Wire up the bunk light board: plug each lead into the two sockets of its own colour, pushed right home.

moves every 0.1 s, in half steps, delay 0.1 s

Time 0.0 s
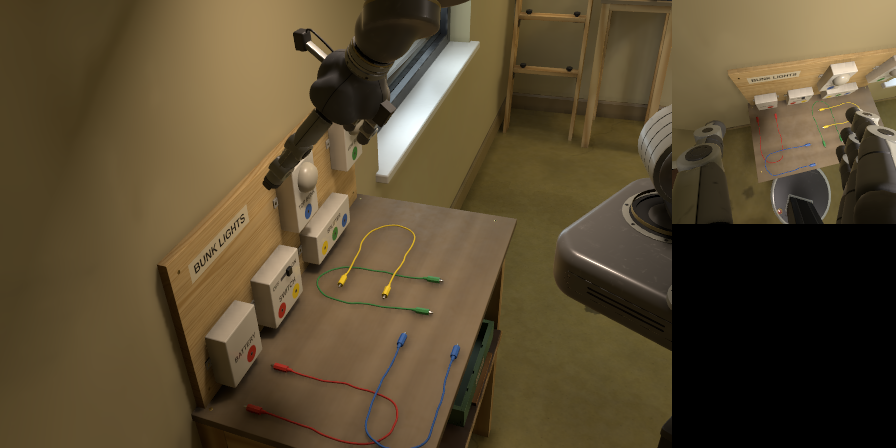C535 R485619466456582536560497580153t500408676i530590678m500590678r470590678e607529453

hold
Ri500503499r500503499
Ri500513494r500513494
Ri500520490r500520490
Ri500527483r500527483
Ri500521485r500521485
Ri500514489r500514489
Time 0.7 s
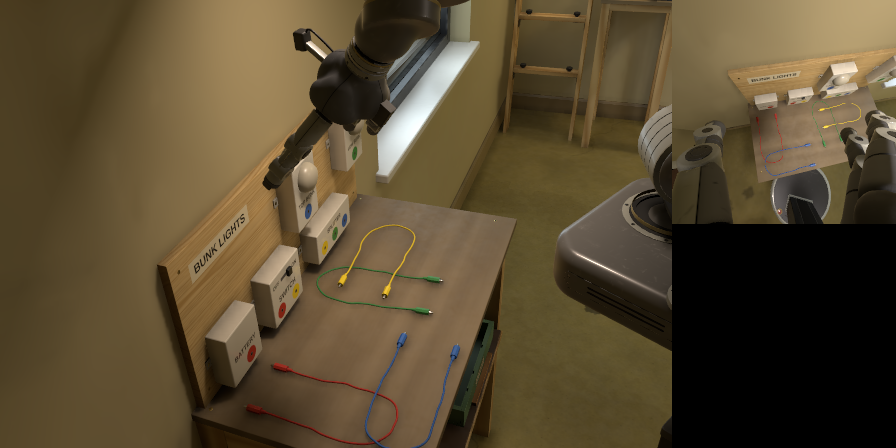C535 R485619466456582536560497580153t500407676i530618663m500590678r470618663e607529453

Ri500507494r500507494
hold
Rt500501500m500499500
R499504504502496498500t500509500m500491500
R497510509504492497500t500512500m500488500
R496516515505488495500t500511499m500489499
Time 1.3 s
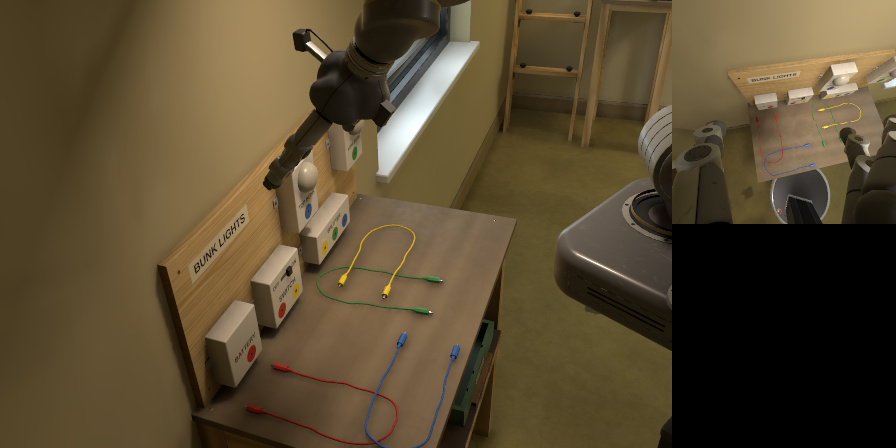C535 R485620467456582536558495581148t500413677i530624657m500584679r470624657e607529453

R499518516507484493500t500509499m500490499
R497520519509482492500t500507500m500489500
R497524521509480492500t500507500m500488500
R496526523509478492500t500507500m500488500
R496528525511476492500t500507500m500488500
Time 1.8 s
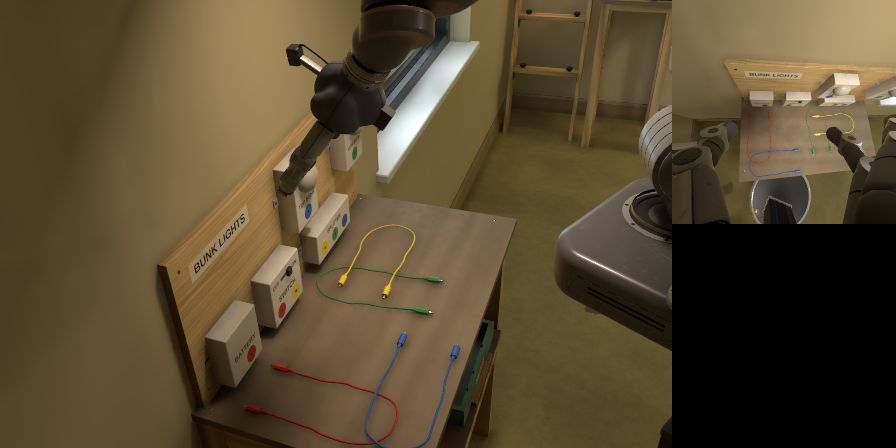C535 R484626472456583535543485589117t500426676i530624657m500566678r470624657e604529454

R496532527513474492500t500508500m500488500
R498534527513474490500t500508499m500488500
R499534529513472490500t500509500m500488497
R497536531514472490500t500509500m500488492
R499538533514470490500t500510500m500487486
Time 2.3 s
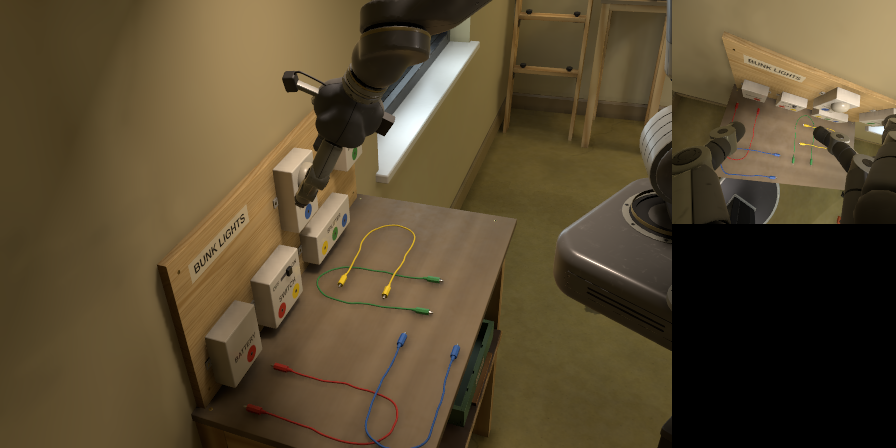C535 R483635480455583533516471594087t500437676i530625657m500547676r470625657e599530456

R500538535516468489500t500510500m500488486
R502540534516466489500t500510500m500490491
R502542534516466487500t500510495m500490495
R502542536518466487500t500512490m500491499
R504544536518464487500t500512485m500494499
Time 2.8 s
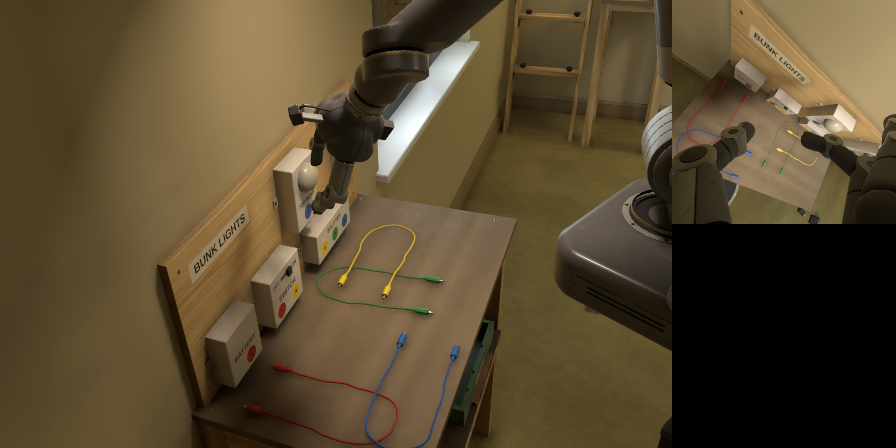C535 R482646489454583532482456588053t500452674i530625657m500528660r470625657e593531460

R506546536518462487500t500513486m500495500
R506546537518462489500t500510491
R508544537518462489500t500507496
R510544537520462487500t500505499
R510546539520462487500t500505501
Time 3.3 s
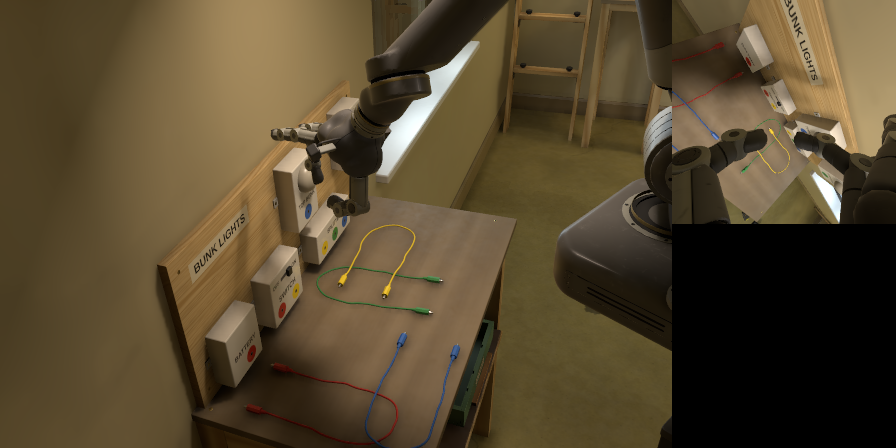C535 R484658498453583530450447569031t500468657i530625657m500522660r470625657e587533464

R510546537520460489500t500503501
R509538533516466489500t500505499i500498502m500494498r500498502
R508528523513476492500t500504500i500501500m500501500r500501500
R507522519511480494500t500504498i500498502m500495497r500498502
R507522515511480494500t500502500i500500499m500503501r500500499
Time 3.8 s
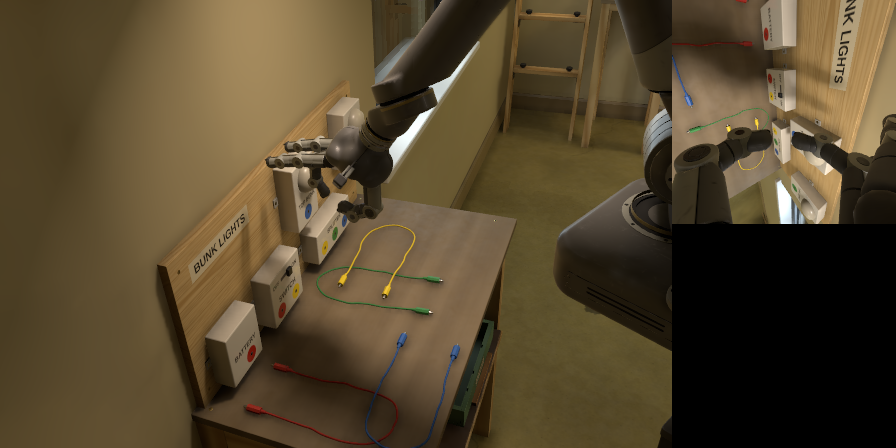C535 R487670508453583528425445536022t500475658i530625657m500520659r470625657e578537466

R507522519511480494500e488508516
R509522521511480494500i500504496r500504496e496508537
R512524522511478494500i500505496r500505496
R508524521511476494500
R510530525515470491500
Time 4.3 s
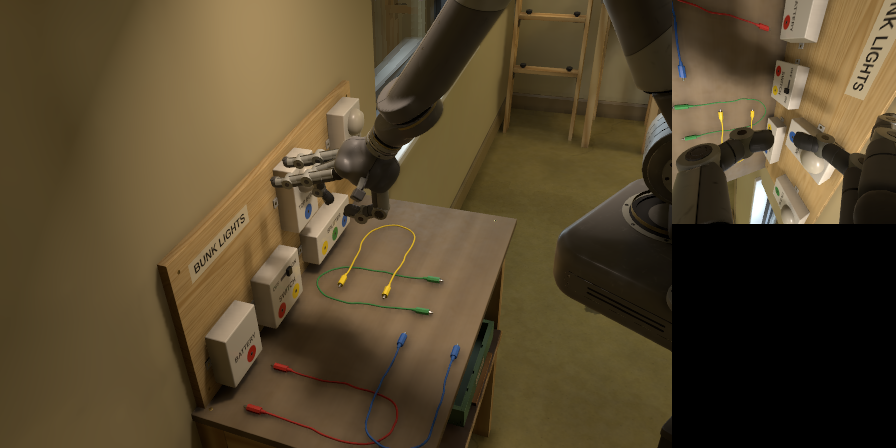C535 R489676513452583528416447515023t500476658i530623659m500522660r470623659e577539476

R513536528518464489500i500501499r500501499
R518538534520462489500
R518538534520460489500
R519538529518462489500
R519536529518462489500e508524562
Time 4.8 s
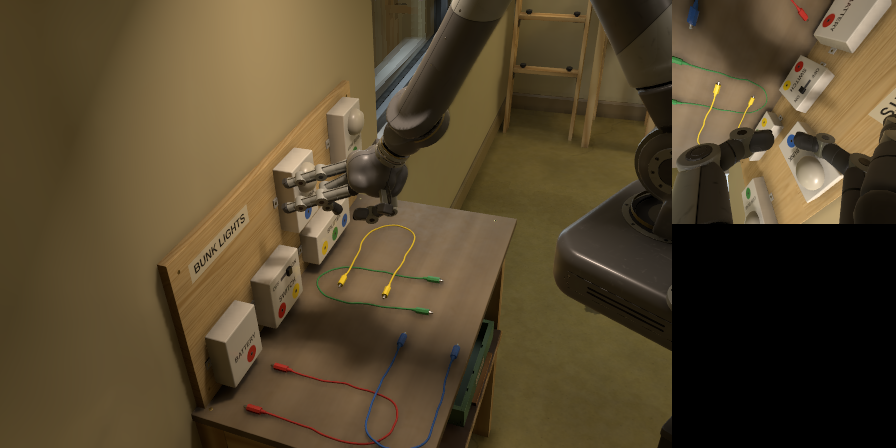C535 R493687521452584526413458475023t500476658i530625657m500522660r470625657e576545491

R519534529518464489500e513526565
R519534529519466491500e514526559
R518532525517466491500e515526552
R518530523515466491500e516524550
R518528523515468491500e515524544
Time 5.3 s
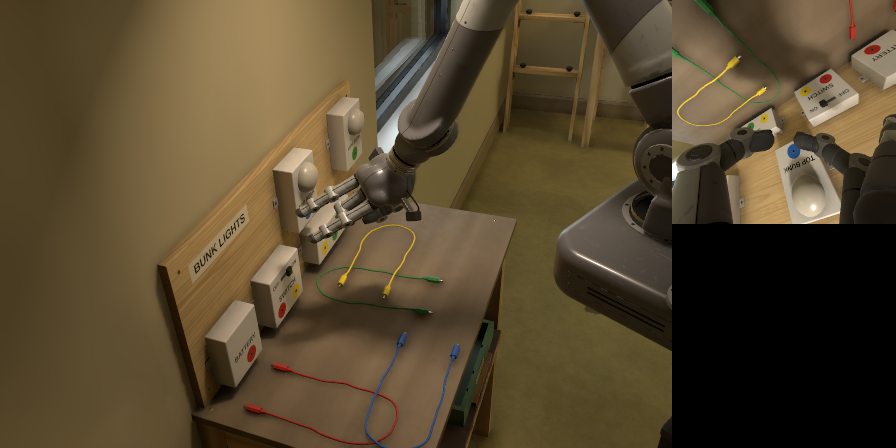C535 R498696528452584524423472443023t500476658i530625657m500522660r470625657e579551504

R518526521515470491500e515522540
R517524519515472491500e514520534
R515522518513472494500e513520532
R515520518511474494500e513518528
R515518518511478494500e514516526
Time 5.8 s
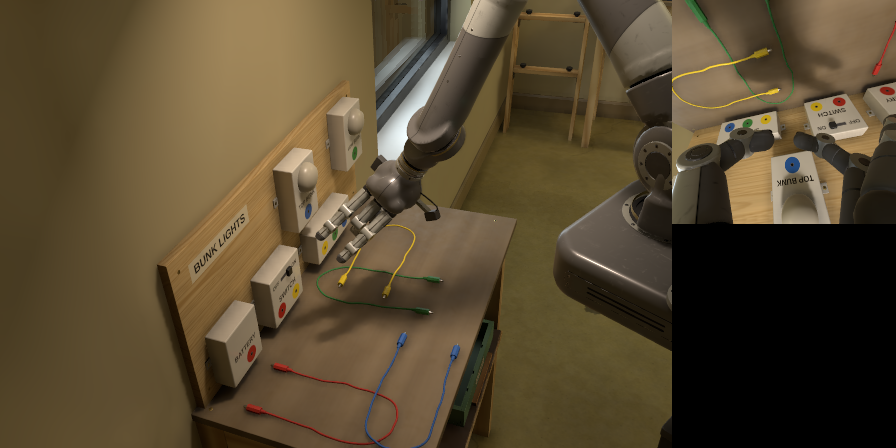C535 R503703534452585521443488418023t500476658i530625657m500522660r470625657e583558516

R514518514511480494500e514516524
R512514512509480494500e514516522
R510512511508484497500
R510512509506486497500
R505506505504492497500
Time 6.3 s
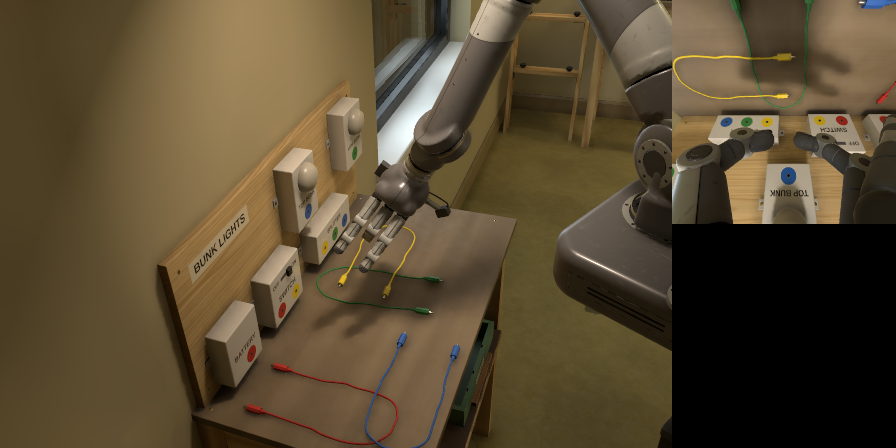C535 R506708538452586520459498409023t500476658i530625657m500522660r470625657e586562521

R502502502502498500500
hold
hold
hold
hold
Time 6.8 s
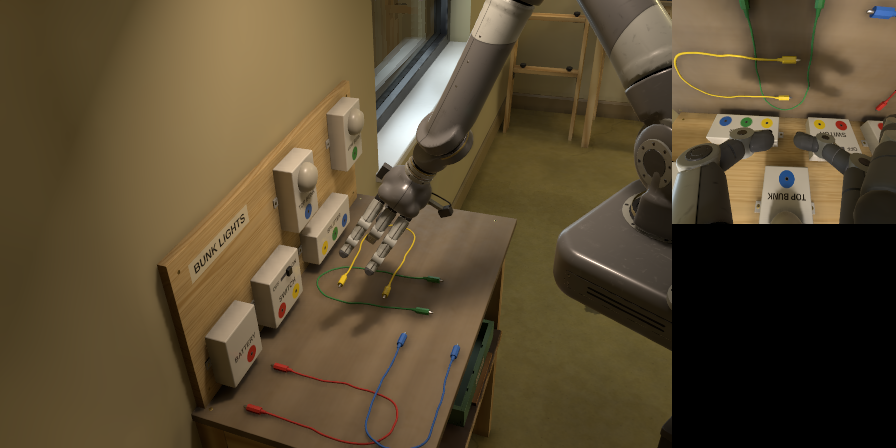C535 R507708538452586520462500408023t500476658i530625657m500522660r470625657e586562522

hold
R492512513498502498500e493514509
R482530527495502495500e483530519
R471554543491504493500e463548524
R460572555489506492500e440562520
R457580562486506490500
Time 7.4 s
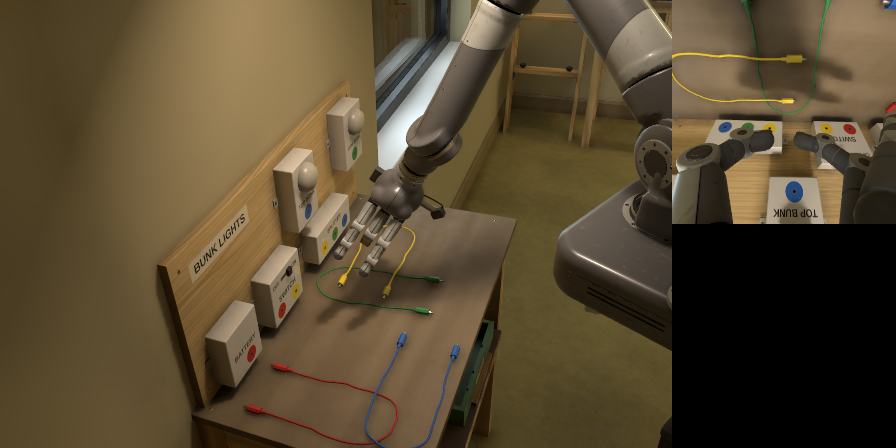C535 R502717546456588517459497409023t500476658i530625657m500522660r470625657e578572526

R457578560487506492500
R463568549491504493500
R474560537495504495500
R484546523497502496500
R489534510
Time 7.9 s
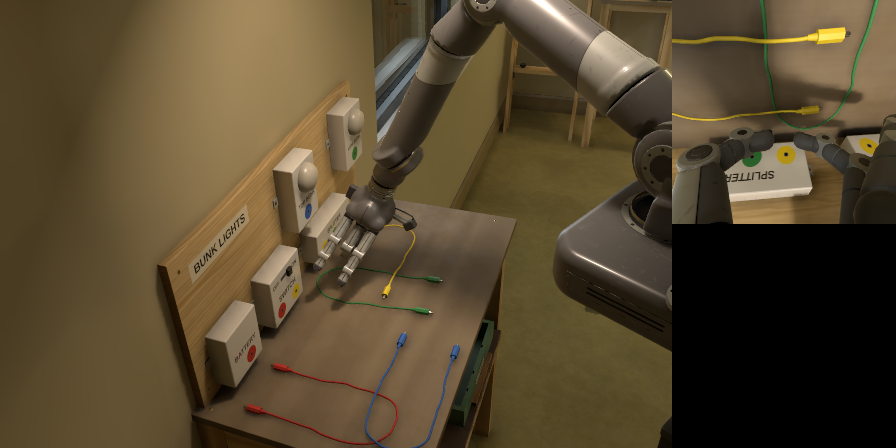C535 R493735558462592509455491411023t500476658i530625657m500522660r470625657e561586524

R494516503
R500504500
hold
hold
hold
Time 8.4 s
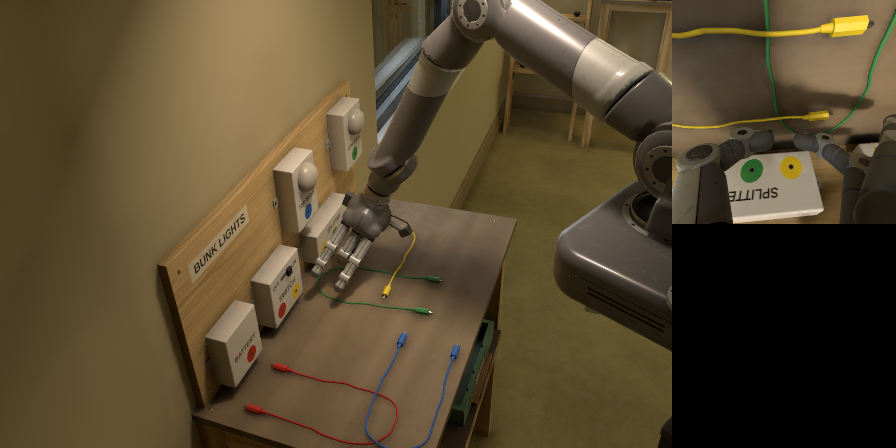C535 R491740559463592509455491411023t500476658i530625657m500522660r470625657e558591524

R492512503
R487526506
R485530507500502502500
R487526506
R495520505500500500500
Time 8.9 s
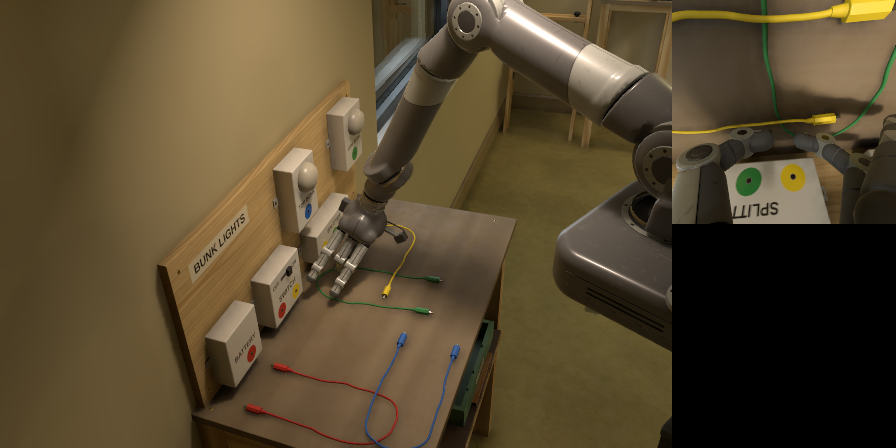C535 R488746561463592509454491411023t500476658i530625657m500522660r470625657e556597525

R496514503
hold
R500502500
hold
hold
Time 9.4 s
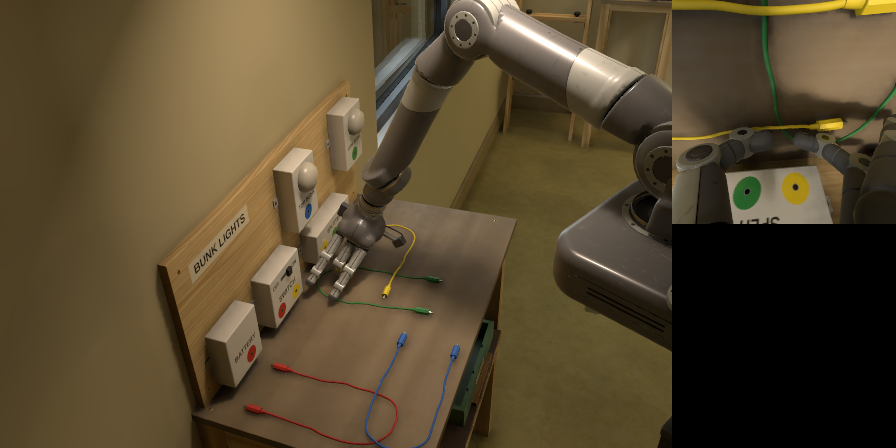C535 R488748561463592509455491411023t500476658i530625657m500522660r470625657e555599525

hold
R500502500
hold
R500502500
hold
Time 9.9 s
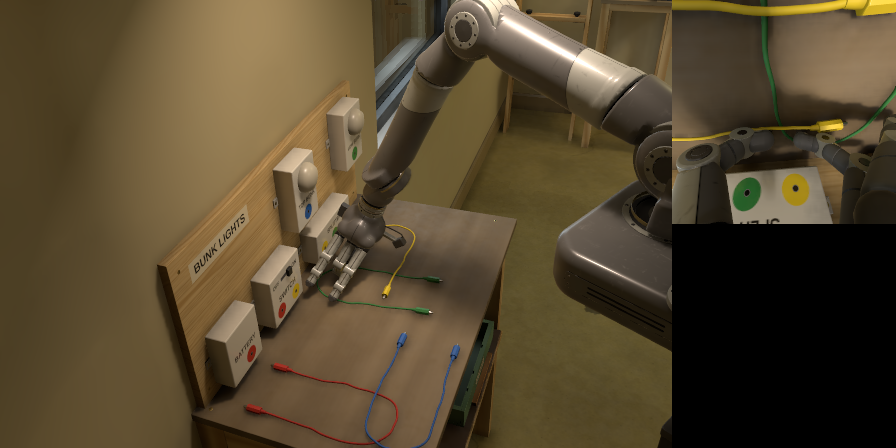C535 R488748561463592509455491411023t500476657i530625657m500522660r470625657e555599525

hold
hold
R500502500t500499501
R500504500
hold
